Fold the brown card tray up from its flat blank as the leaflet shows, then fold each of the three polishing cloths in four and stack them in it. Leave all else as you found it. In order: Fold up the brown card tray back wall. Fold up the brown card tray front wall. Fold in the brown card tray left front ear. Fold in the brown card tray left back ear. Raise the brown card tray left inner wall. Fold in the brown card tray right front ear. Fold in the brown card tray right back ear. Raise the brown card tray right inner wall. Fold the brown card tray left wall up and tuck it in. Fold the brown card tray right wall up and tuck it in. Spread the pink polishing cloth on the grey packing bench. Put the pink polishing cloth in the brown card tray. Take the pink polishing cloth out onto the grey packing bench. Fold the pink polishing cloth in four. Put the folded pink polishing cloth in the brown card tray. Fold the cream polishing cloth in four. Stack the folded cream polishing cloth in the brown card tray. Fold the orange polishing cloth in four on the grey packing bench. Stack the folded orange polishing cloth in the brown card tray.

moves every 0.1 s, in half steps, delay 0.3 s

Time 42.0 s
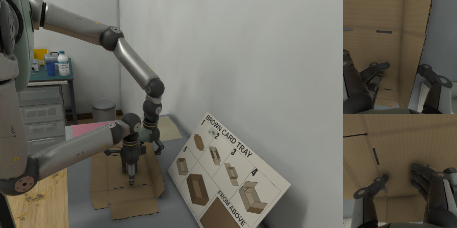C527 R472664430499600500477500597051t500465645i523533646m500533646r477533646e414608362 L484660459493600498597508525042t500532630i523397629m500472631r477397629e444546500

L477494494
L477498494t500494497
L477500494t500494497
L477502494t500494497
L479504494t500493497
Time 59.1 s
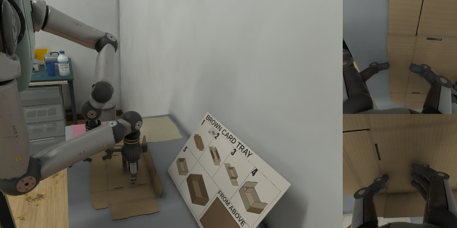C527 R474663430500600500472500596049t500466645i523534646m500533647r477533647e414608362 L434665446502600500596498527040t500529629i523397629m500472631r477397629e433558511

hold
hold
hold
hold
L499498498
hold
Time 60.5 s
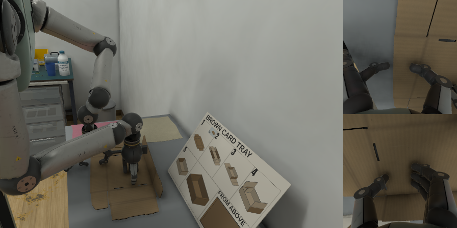C527 R474664430500600500472500596049t500466645i523533646m500532646r477532647e414608362 L432667446502600500596498527040t500529629i523397629m500472631r477397629e432559511

R499530496m500503501r500502501
R499532496500500500500i500501502r500503501
R499530496
Rm500504502
Rr500504501
Rt500501501i500502502m500505502
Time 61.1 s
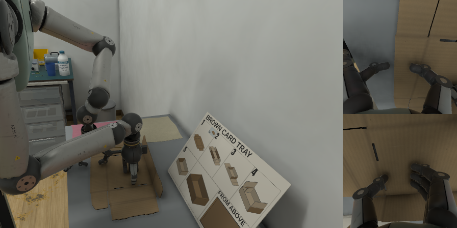C527 R474664430500600500472500596049t500465644i523532646m500531646r477531646e415608363 L432667446502600501596498527040t500529629i523397629m500472631r477397629e432559511

hold
Ri500502502r500504501
Rm500506502r500505502
L502502501
Rt500501502i500502503 L502508501
Rr500505501 L502510501
Ri500503502m500507501 L502508501
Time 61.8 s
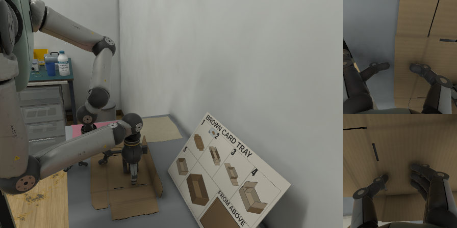C527 R474664430500600501472499596049t500465645i523532646m500532646r477532647e414608363 L432667446502600501596498527040t500529629i523397629m500472631r477397629e432559511

Rt500501501
L500502500
L500502500
R499530496
hold
hold
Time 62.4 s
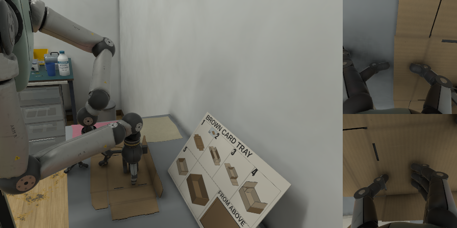C527 R474664430500600500472500596051t500466645i523533647m500534647r477534647e414608363 L432669446502600501596498527040t500529629i523397629m500472631r477397629e432560511

Rt500501500r500503500
Rm500504501 Lt500501501
Ri500504501
R499530498m500503501r500502500 L502502501
Rr500501500
L502502501500498500500
Rm500503501r500500501 L502502501501498498500
L504502501
Rm500502501
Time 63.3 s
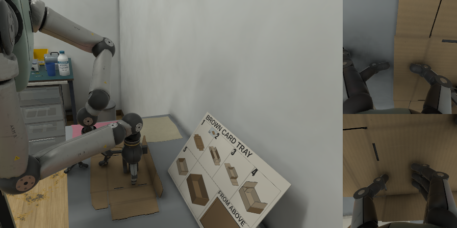C527 R474664430500600501472499596051t500465645i523533646m500534647r477535647e414608363 L432669446503600501596497528040t500529629i523397629m500472631r477397629e432561511

Rr500499500 L507502504
L509502505m500501500
L510502503
Rm500502501r500498500 L508502502t500502501
Ri500505502 L508502502
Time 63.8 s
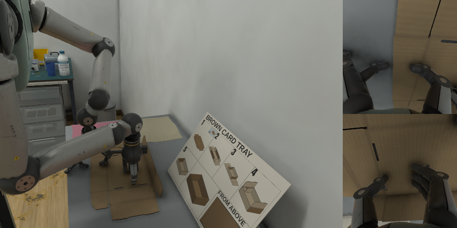C527 R474664430500600501472499596051t500465645i523532646m500534647r477535647e414608363 L433669446503600501596497528039t500529629i523397629m500472631r477397629e432560511

Rm500501501 L508502502m500500499
L508502502i500501501
Rr500497500 L510500503
hold
Ri500506502 L506502502t500502501i500501500m500500501
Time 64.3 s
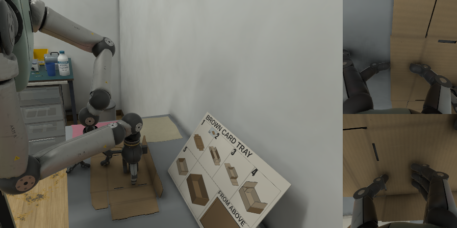C527 R474664430500600501472499596051t500465645i523532646m500534647r477534647e414608363 L434669446503600501596497528039t500529629i523397629m500472630r477397629e432560511

Rr500497500
Rm500501501 Li500500499
Rr500497500 Li500501501
Ri500507502 Li500500501
Rr500496500
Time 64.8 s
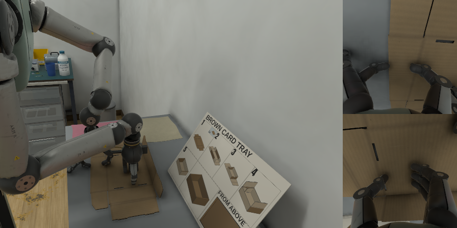C527 R474664430500600501472499596051t500465645i523532646m500534647r477534647e414608363 L435669447503600501596497528041t500530629i523398629m500472630r477397629e432560511

Rt500502501 L506504502i500499500
L512504503
L513504504
Ri500508502m500500501 L513504504
Lt500499500m500503500
L512506503t500496499i500501501m500507498r500503502
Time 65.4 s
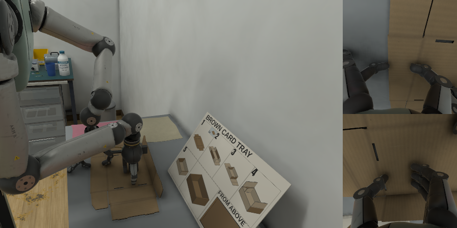C527 R474664430500600501472499596051t500465645i523532646m500534647r477532647e414608363 L435669447503600501596497528043t500530629i523398630m500469630r477397629e432560511

Rt500503500r500499499 Li500502502r500504504
Li500503503r500505505
Ri500508502 Lr500506505
Rr500502500 Li500503503r500503503
R499532496i500508502
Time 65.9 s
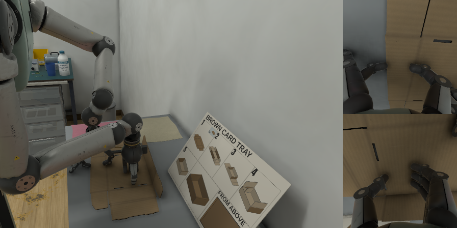C527 R474664430500600501472499596051t500465645i523532647m500534647r477531646e414608363 L436669447502600501596498528042t500527628i523399630m500467630r477399631e432559511

Rm500499501r500502501 L512502503501498496500
L513500504i500503502
Ri500508502 L513496504
Rm500498500 L513494504i500502502m500509498
Ri500509502 L502500501500500500500t500499499i500501501m500510497r500502501
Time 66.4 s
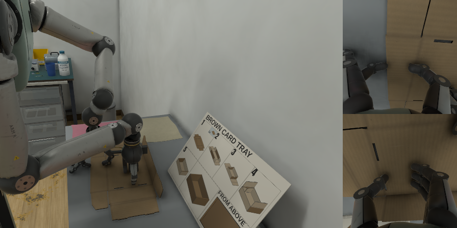C527 R474664430500600501472499596051t500465645i523533647m500534647r477533647e414608363 L436668447502600500596498528042t500527628i523401632m500467631r477401632e432559511

Lt500498499i500501501m500512496r500502501
Lr500501501
Rm500497501 Lt500498499i500502501m500511496r500501500
Lt500498499i500502502m500512496r500501501
L508502502t500505502i500494495m500503500r500493494
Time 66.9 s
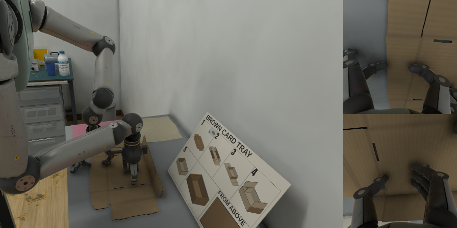C527 R474664430500600501472499596051t500466645i523533646m500534647r477533647e414608363 L435668447501600500596499528038t500525627i523404635m500469631r477405636e432559512

Rt500502501 L512502503t500505502i500495496r500494495
L515502504i500495496m500503500r500494495
Rm500496501 L513502504i500496496m500506499r500496496
Rm500496500 L513500504i500497498m500508498
Lm500510498
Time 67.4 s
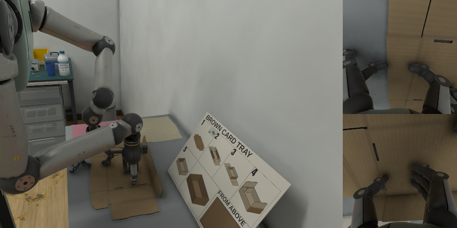C527 R474664430500600501472499596051t500465645i523533647m500534647r477533647e414608363 L436668447501600500596499528043t500528629i523400632m500467632r477401632e432559511

Rt500502500 L512502503m500511497r500496497
L512500503i500499499m500513496
Rm500495500 Lm500514496r500497497
Rr500501500 L513496504m500516495r500499499
Ri500510502 L513492504m500517495
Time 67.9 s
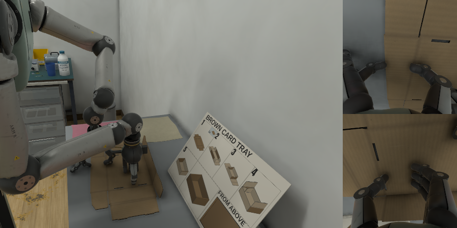C527 R474664430500600501472499596051t500465645i523533646m500534647r477533647e414608363 L436668447501600500596499528046t500529629i523398629m500465632r477399631e432559512

L513488504m500518494
L516486502m500519494
L516486502m500519493
L516486502m500520492
Rm500494500 L518484503m500521492
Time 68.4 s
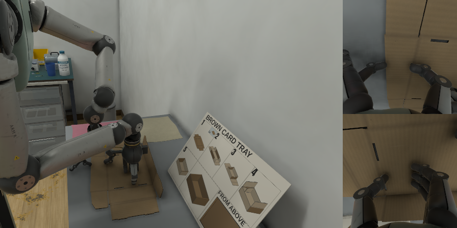C527 R474664430500600501473499596051t500465645i523533646m500534647r477533647e414608363 L437666448501600500596499528046t500529629i523397629m500466632r477397629e433558512

L518482501m500522491
L520484501m500522490
Rr500499500 L508488500m500499501
L502492501m500488505
Lm500486506
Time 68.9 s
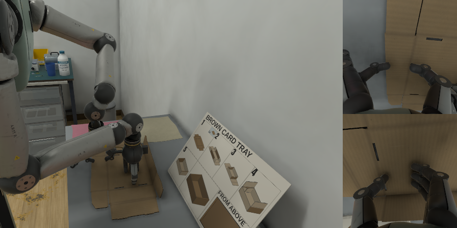C527 R474664431500600501473499596050t500465645i523533646m500533647r477533647e414608363 L439662448502600500596498528028t500529629i523397629m500483626r477397629e433555513

hold
Rt500501501
Lt500498500m500500501
Ri500510502 L493504496t500502500m500497501
Rm500494500 L481508493501502498500
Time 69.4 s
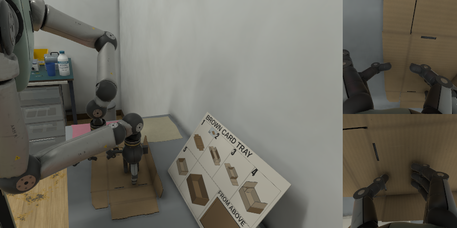C527 R474664431500600501473499596050t500465645i523533647m500533647r477533647e414608363 L440661448502600500596498528038t500529629i523397629m500473630r477397629e434555513

L474512489m500497500
L472514488501502498500
Ri500511502 L479518492
L489524495
L494520498
